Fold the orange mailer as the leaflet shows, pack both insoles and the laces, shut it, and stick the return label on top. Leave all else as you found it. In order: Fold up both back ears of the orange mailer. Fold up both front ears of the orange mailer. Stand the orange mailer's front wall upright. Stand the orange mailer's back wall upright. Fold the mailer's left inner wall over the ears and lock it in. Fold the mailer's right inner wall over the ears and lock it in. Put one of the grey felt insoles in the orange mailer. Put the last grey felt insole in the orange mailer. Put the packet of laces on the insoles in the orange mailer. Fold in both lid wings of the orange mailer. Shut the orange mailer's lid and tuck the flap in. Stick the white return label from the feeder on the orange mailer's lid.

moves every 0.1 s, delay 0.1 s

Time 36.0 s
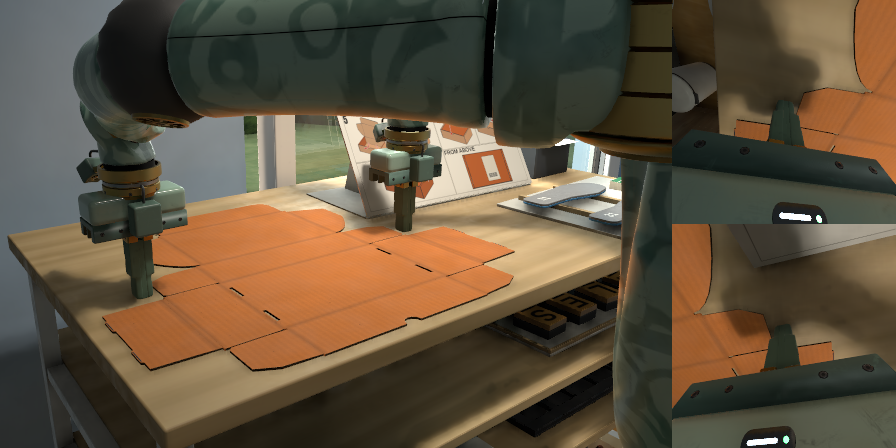C518 R524581486500600500579500561000e596519478 L439581422499600500579501561000e469508359

R495504497 L505503503
R492501495 L508501505e501495502
R492500494 L508499505
R495498496 L504497503
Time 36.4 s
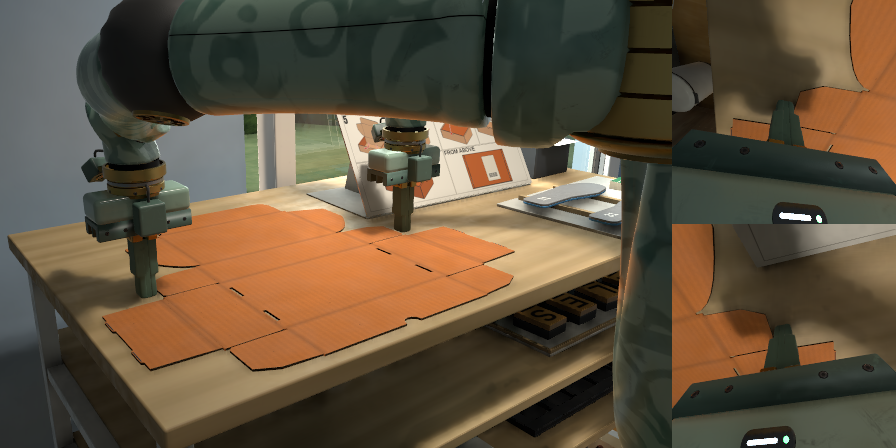C518 R523581485500600500579500561000e594519477 L441581423499600499579501561000e469506359

R497493498500500500500 L502492501
R497487497 L504487502
R496484496501500498500 L505484503499500502500
R494484495503500496500 L506484504497500504500
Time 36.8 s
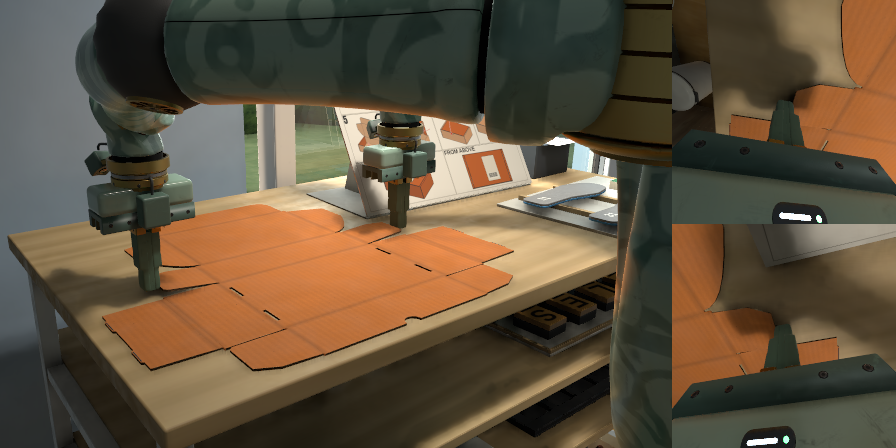C518 R522578485501600500579499561000e594518477 L441578423499600499579501561000e469505359

R493484493504500495500 L508485506496500505500
R491485492505500494500 L510486507495500506500
R490487491505500493500 L512487508495500507500
R491490492504499495500 L510490507496501505500
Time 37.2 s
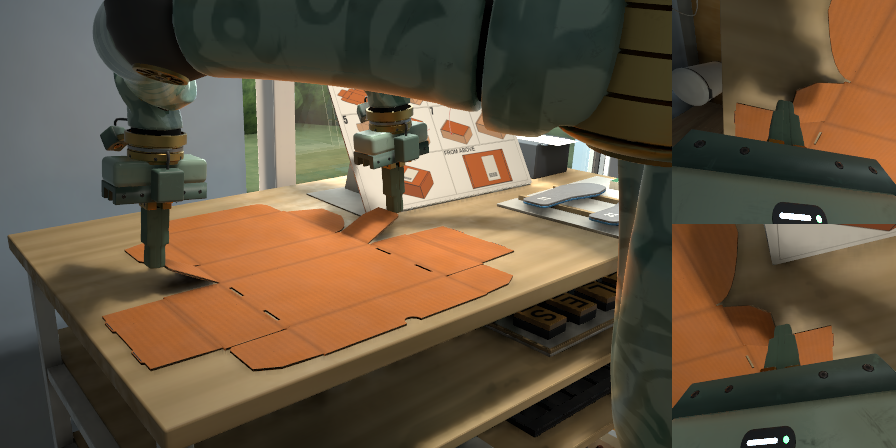C518 R520571483512599509579485560000e584511472 L443571425488599491578515561000e472498364

R502501501496499505500 L498501498504501494500
R514513510487500516500 L487512490512500484500
R514525510486500520500 L486524490515500481500
R508529505488500518500 L493530495514500483500
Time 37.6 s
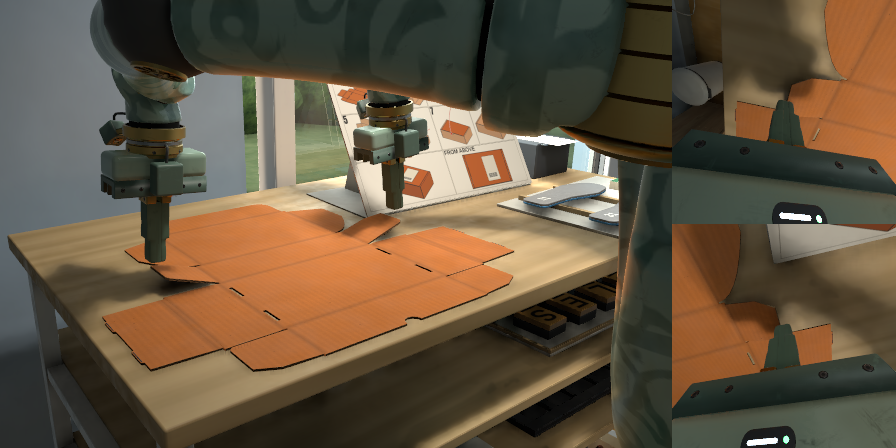C518 R521572484504600502579495561000e591513476 L442572424497600496579505561000e470501359

R499520499491500512500 L501521500510500489500
R493506494493500509500 L507505505507500492500
R491495492491500512500 L510493507509500488500
R492489492487500517500 L511488507513500483500
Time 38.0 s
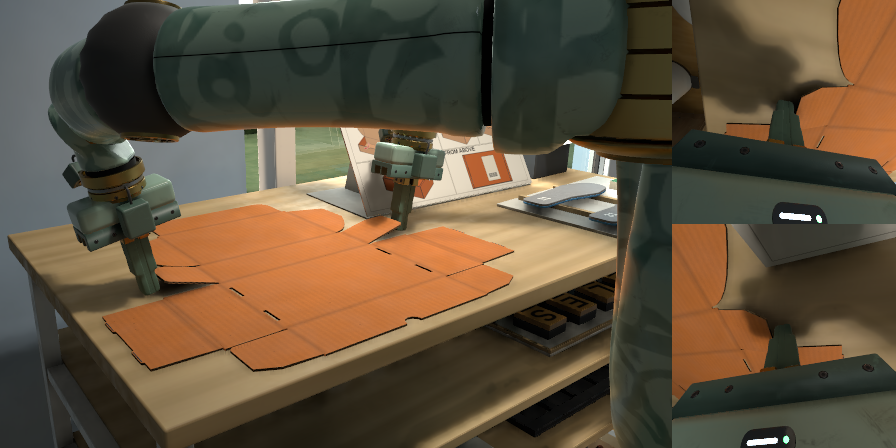C518 R521580484484598487577521560000e602523479 L442580423516598513578479560000e468510355

R489486491485500521500 L512486508515500480500
R487486490485501520500 L513486510515500480500e502519499
R487485491492501511500 L513486510e501513498
R487484489500500500500 L515486510500500500500e499501497
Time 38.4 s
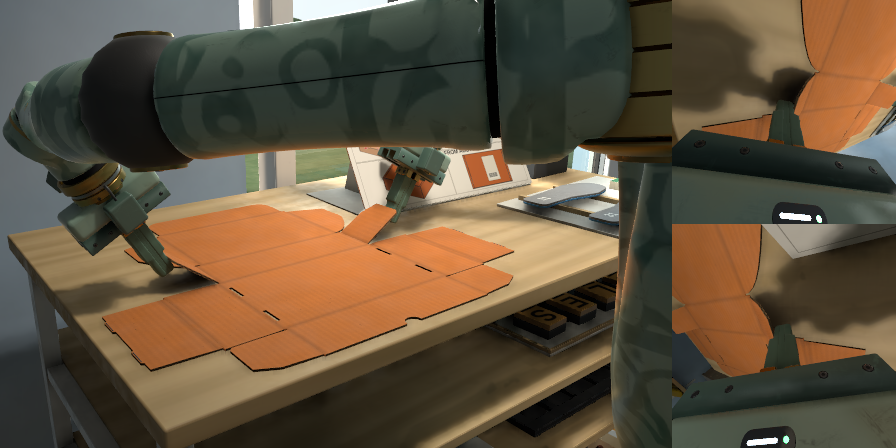C518 R517575481458585467567553551000e610529480 L446574427542585532567447552000e468516353

R483486485508499489500 L519486512491500511500
R480491484514500481500 L521489514485500519500
R477496483516500479500 L523497517484500521500
R476503482515500481500 L524504518486500518500
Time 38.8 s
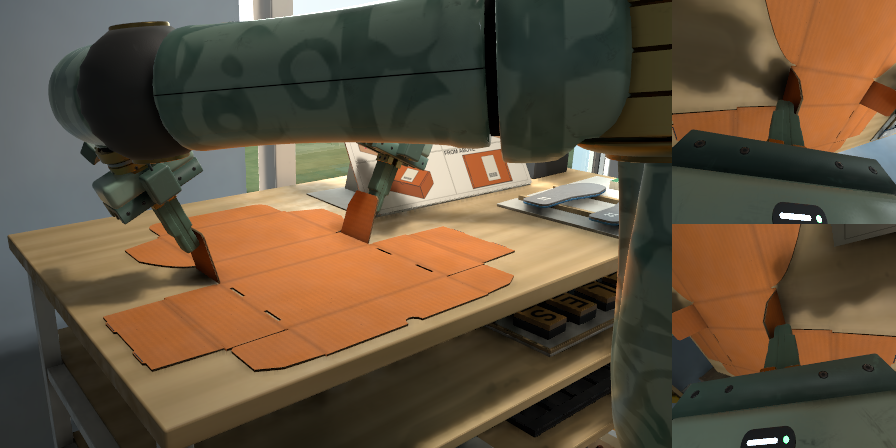C518 R510569475470592475573539556000e598521478 L454569433530593523573462557000e468512355

R479511484510500487500 L523512516491500512500
R482517486506500494500 L519518513496500506500
R488520490503500498500 L514520509
R493519494 L508518506500500501500
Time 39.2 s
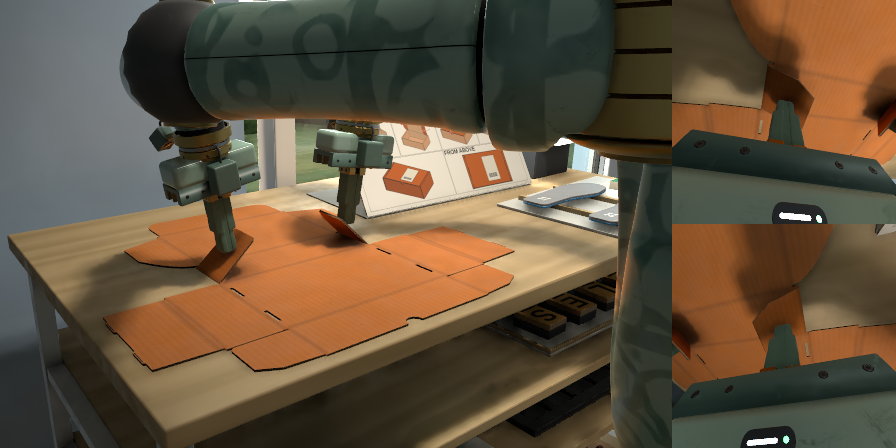C518 R500575467489599491578514561000e577518465 L464575440511599508578486561000e473510366

R497511497 L504511502
R500501499 L501501500
R505487503 L496486496
R510476507 L491475492
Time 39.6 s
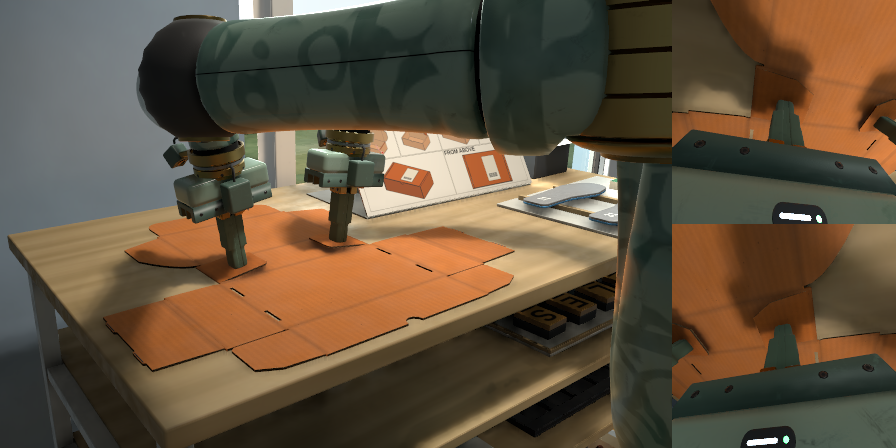C518 R498578466489599491578514561000e577519464 L465579441510599508578487561000e474512367

R519474513 L483473486
R525477518500500499500 L476478481499501500500
R528485521502500496500 L472485479497500503500
R531492521504500494500 L472492476496500505500
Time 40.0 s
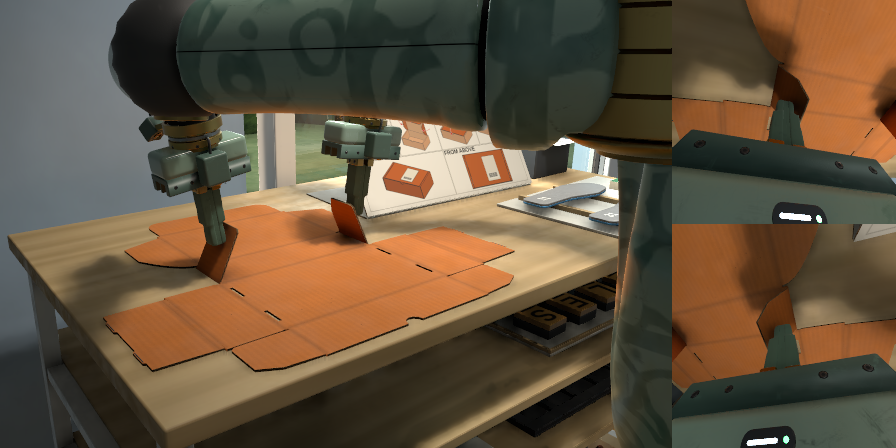C518 R507567473490599492579513561000e586514473 L456568435510599508579488561000e470506360

R540498513503500495500 L477498466496500505500
R550502506502500497500 L481503454e485494460
R555507500501500497500 L485507448498500502500
R556512498501500497500 L487511446498500502500
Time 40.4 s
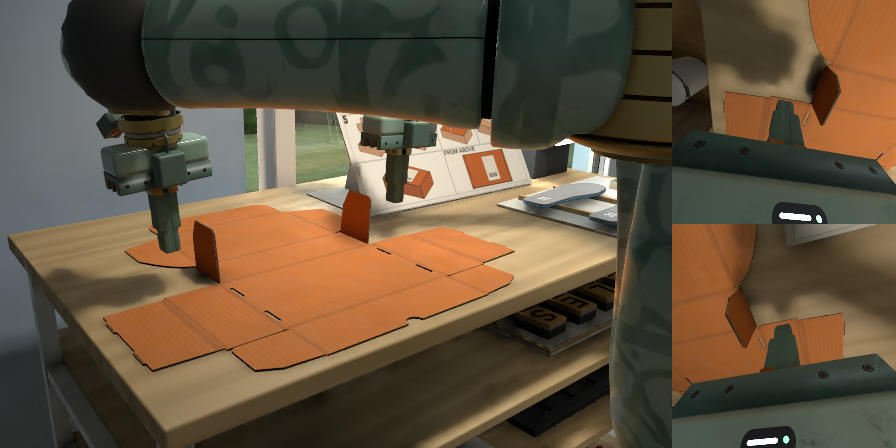C518 R523567479495600497579506561000e598513480 L447567421504600503579495561000e466504350

R556516497501500497500 L487515446498500502500
R553515497501500497500 L487515449498500502500
R544512498 L490511458
R533509498500500498500 L493508469499500501500
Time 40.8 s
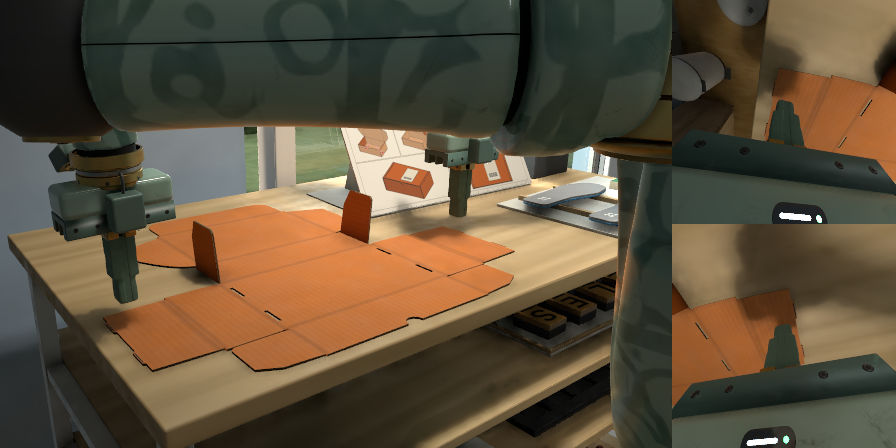C518 R547573478499600499579502561000e620515485 L441573397501600501579499561000e462506329

R518505499 L496504484
L499501495
hold
hold
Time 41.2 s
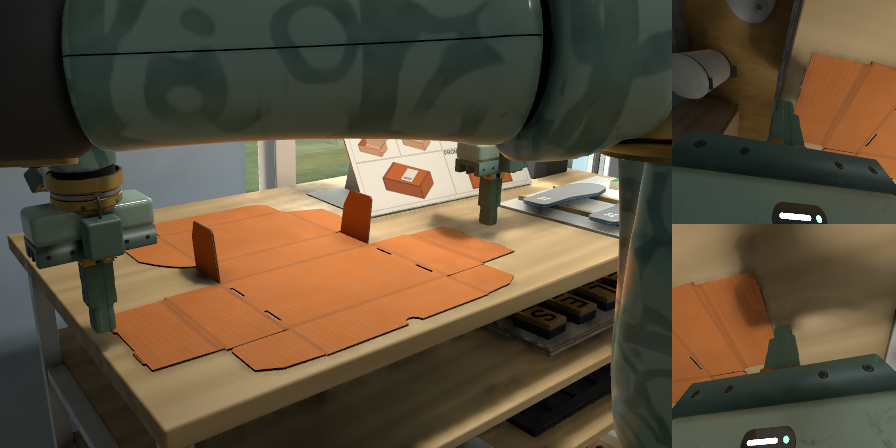C518 R556575478500600499579500561000e628515486 L439575389500600500579500561000e463507321

R500504499 L501504500
R499508499 L502508500
R499509500 L502509500
R499508500 L501508500
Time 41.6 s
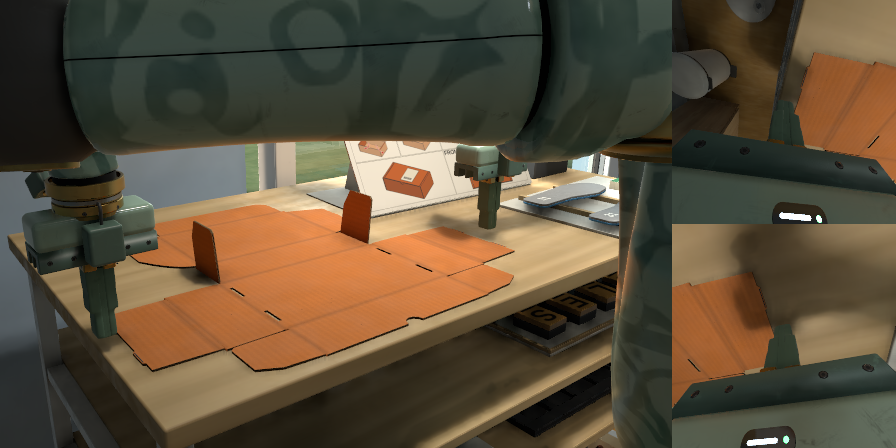C518 R555578478500600499579500561000e627517486 L440578389500600500579500561000e463508322

R499507499 L501507499
R499506499 L502506500
R496504497 L505504502
R494501495 L507501504
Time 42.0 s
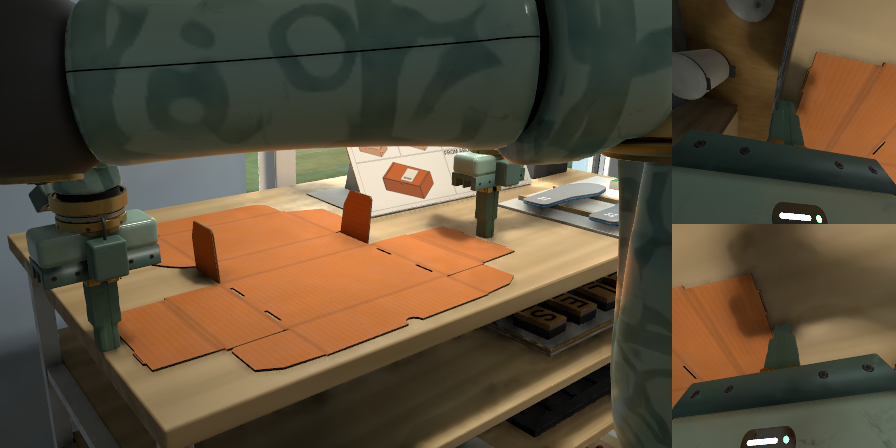C518 R555581478500600499579500561000e627518485 L440581389500600500579500561000e463509322

R495499496 L505499503500499500500
R497497498500499500500 L502496502
R498492498 L502491501
R498487497 L503487501
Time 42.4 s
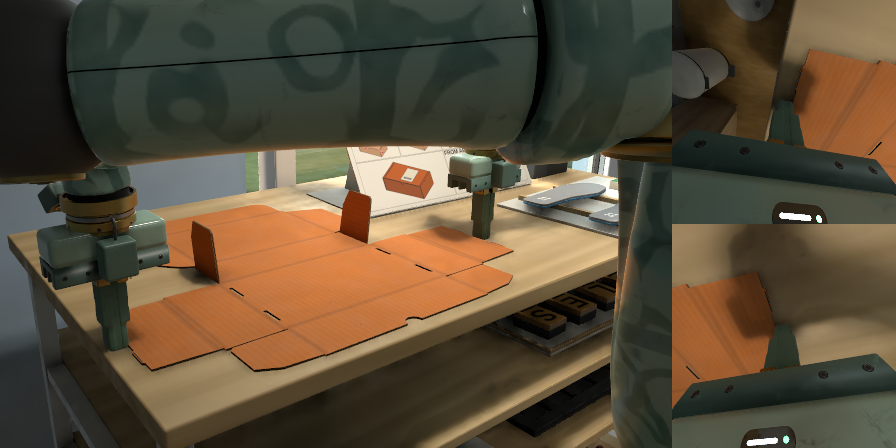C518 R553581477501600500579499561000e625518485 L442581390499600500579501562000e463509323

R497485496502500499500 L505485503499500502500
R495484495503500496500 L506484505497501504500
R493484494504500494500 L508485506496501505500
R491485493505500494500 L509486507495500506500
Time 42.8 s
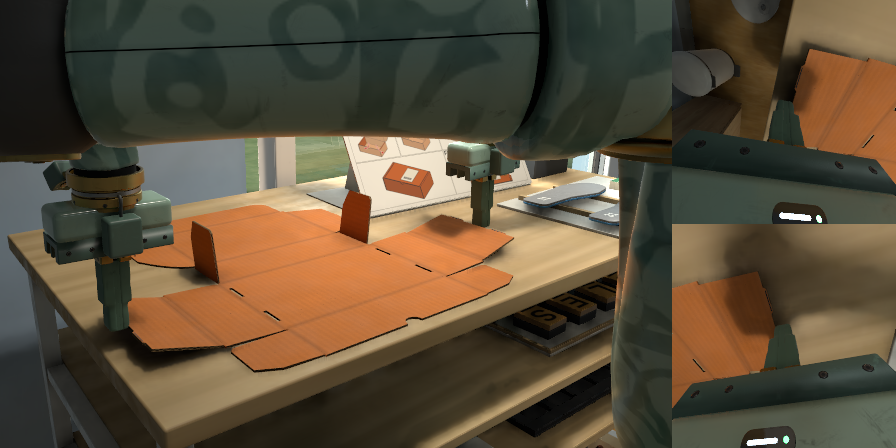C518 R552574476506600504579493561000e619512486 L443574391494600496579507561000e462505324

R490487492505500493500 L511487508494500507500
R491490493504500495500 L510489507496500505500
R503500501496500506500 L498500499504500494500
R516508506488500515500 L489509487512500485500
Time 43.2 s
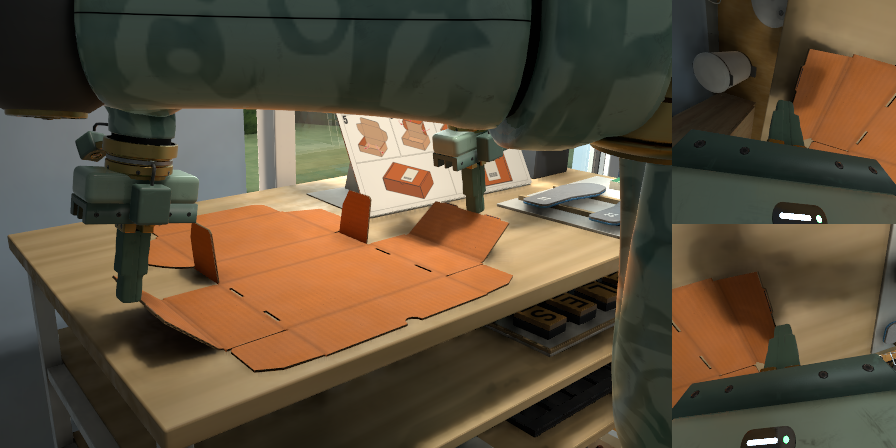C518 R550569474515598511578481560000e612507485 L445568393485598488577520561000e462502329

R522506485491500512500 L509506475510500488500
R521499456497500505500 L538499468
R509499438 L557499474
R497505436500500500500 L562505486
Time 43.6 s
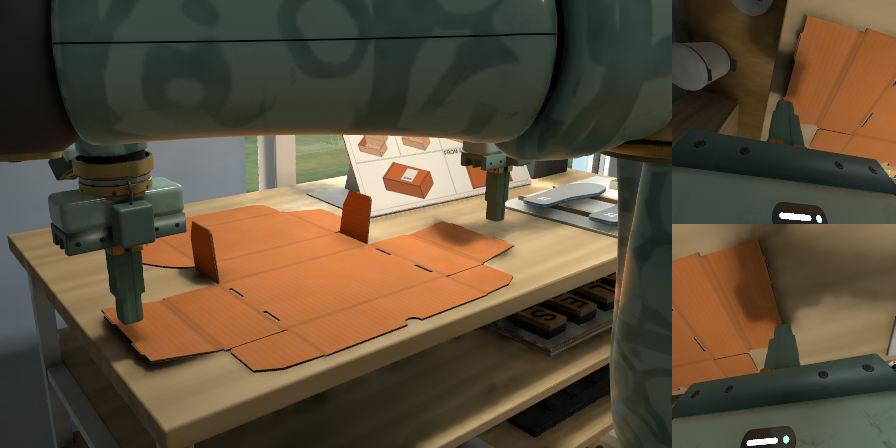C518 R557571467500600500579500561000e627512486 L451571383499600499579501562000e463505313

R493518455 L546518495500500499500
R495527475 L527527498e499506504
R497522488 L513522500e499505505
R499511496 L504511500
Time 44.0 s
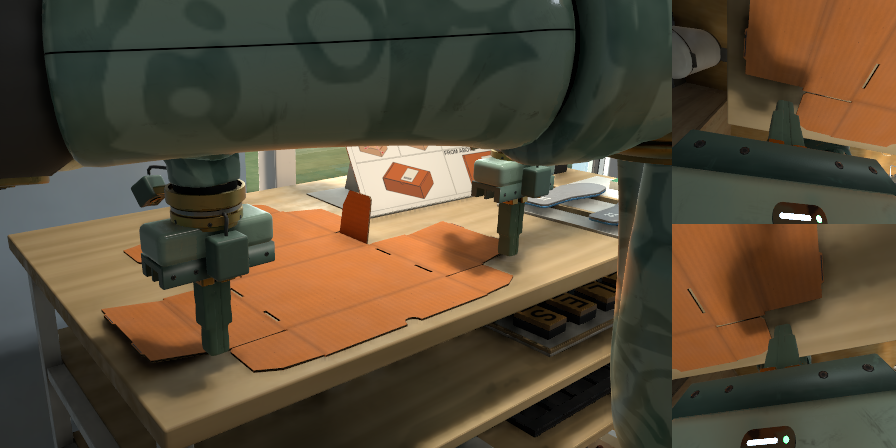C518 R556579446501600500579500561000e616517485 L471579380499600500579501562000e464507310

R500504499 L501504499
hold
L500500500
hold
R500500499 L501500500
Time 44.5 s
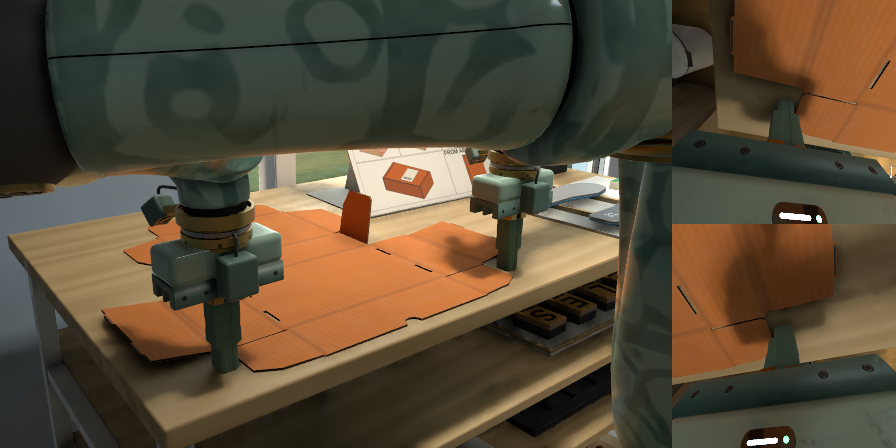C518 R555581446500600500579500561000e616518484 L471581380500600500579500562000e464507311

R497500497 L504500503
R494500495 L507500505
R495499496 L505499504
R497497498 L502496502
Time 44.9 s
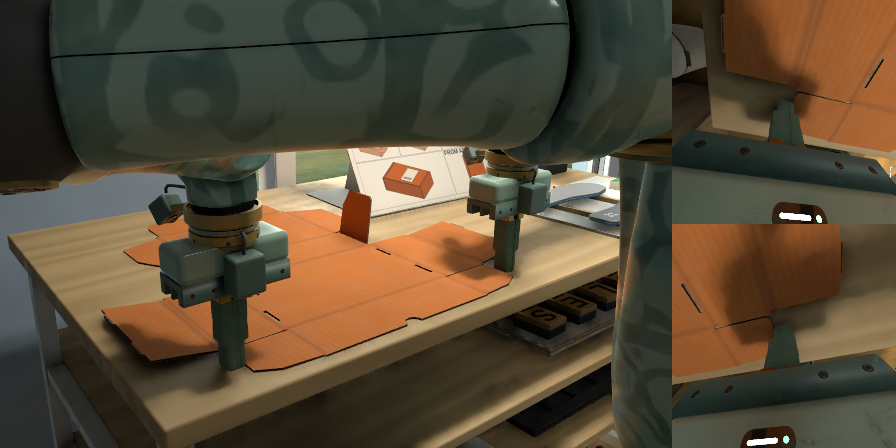C518 R554581444501600500579500561000e614518484 L473581382499600500579501562000e464507312

R498492498 L502492501
R498487497 L504488501500500500500
R496484496501500498500 L505485503499500502500
R495484496503500496500 L506484504497500504500
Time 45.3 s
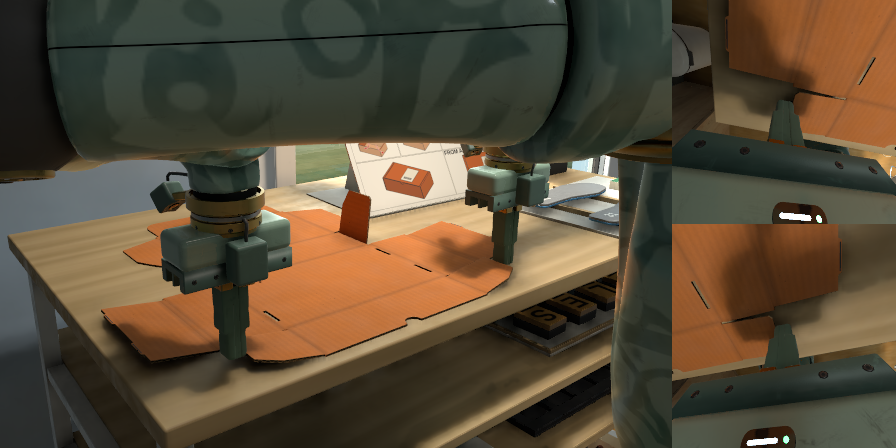C518 R554577444501600500579499561000e613516484 L473577382498600499578502562000e464506312

R493485495504500495500 L508485505496501505500
R492486494505500494500 L509486506495501506500
R490486492506500493500 L510487507495500507500
R491490493504500495500e476488491 L509491506496500505500
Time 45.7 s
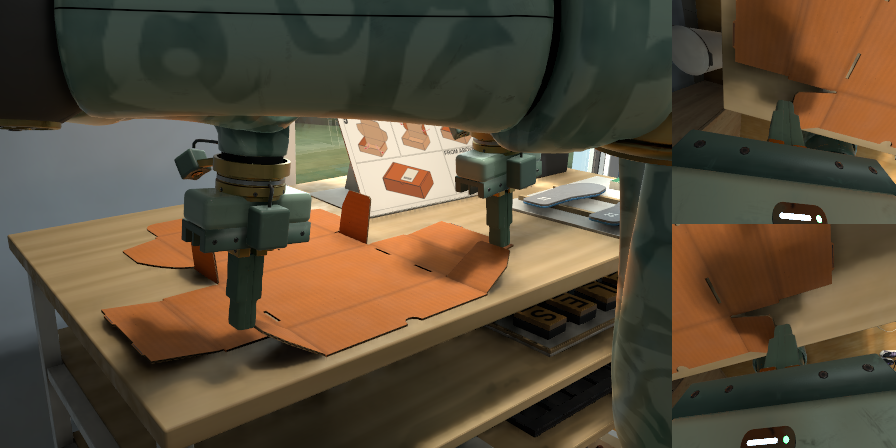C518 R551570442513599510578484560000e600504481 L476570384487599490577517561000e463500322

R503501502496500505500e518512507 L498501498504500494500
R515512511487500517500 L486512490512500483500
R514524511486500520500 L486523490515500481500
R508530505488500517500 L494529495514500484500
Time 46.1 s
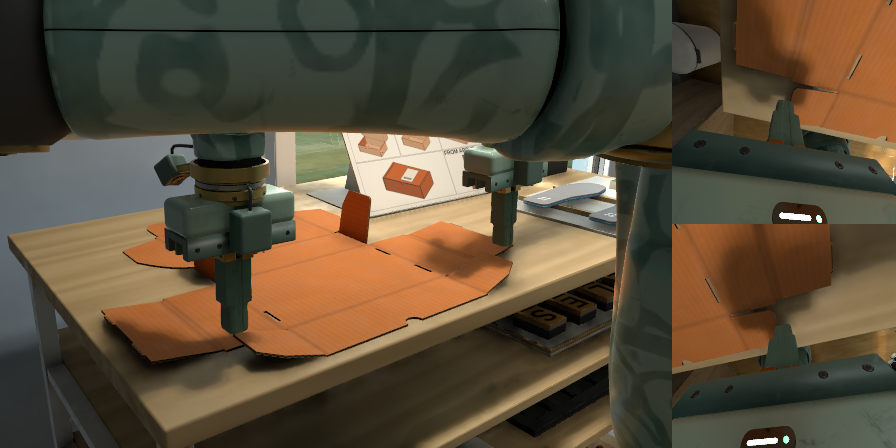C518 R554574445496600496579505561000e618515485 L473575381504600502579495562000e464506309

R499521498491500512500 L501521501510500489500
R492506494494500509500 L506506506507500492500
R491495492491500512500 L510494507510500489500
R491489492487500517500 L511489507513500483500
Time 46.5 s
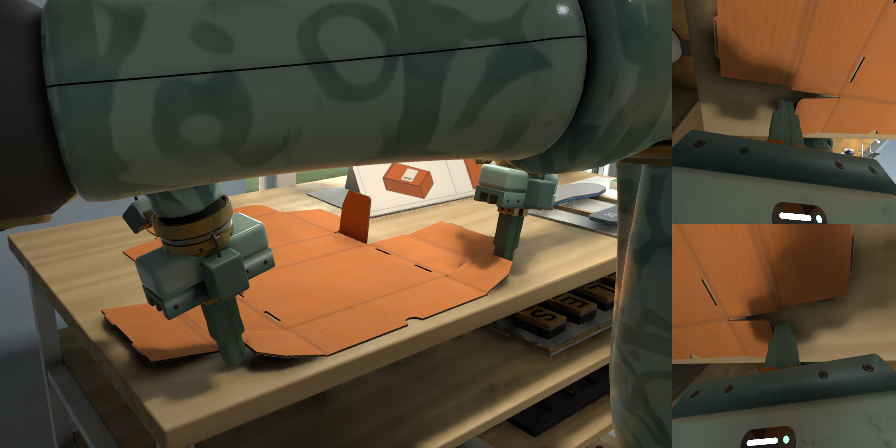C518 R552579443482597485577523560000e626523484 L474580383518597514577477560000e466509305

R490486491485500521500 L512486508515500480500
R488486490485500520500 L513486510515500480500
R487486491492500511500 L513485510509500489500
R486485490500500500500 L514484510501500500500
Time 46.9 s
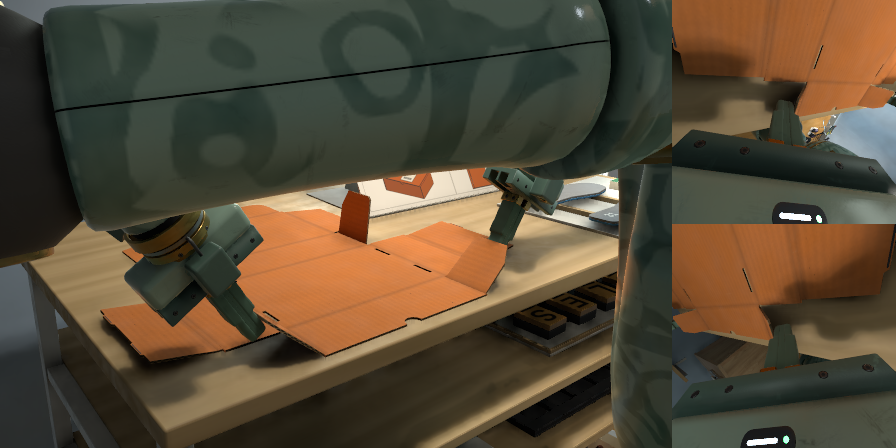C518 R548574440457584466566555551000e640528482 L479574386543584533566445552000e468511299

R483487486508500489500 L518487512491500511500e492488522
R479490484514500481500 L521491515484500519500e488485538
R477496483516500479500 L523497517484500521500e489487552
R477503482515500481500 L524504517486500518500
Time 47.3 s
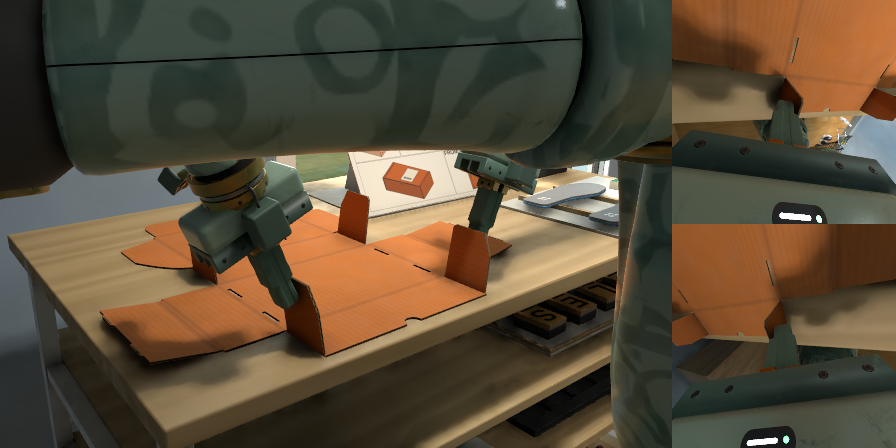C518 R540569433474594478574534558000e621523484 L487569392526594520574467558000e465507307

R479512483510500488500 L522512515491500512500
R482518486505500494500 L518518514496500506500
R488519490 L513520509
R493518494e492516493 L509518505500500500500
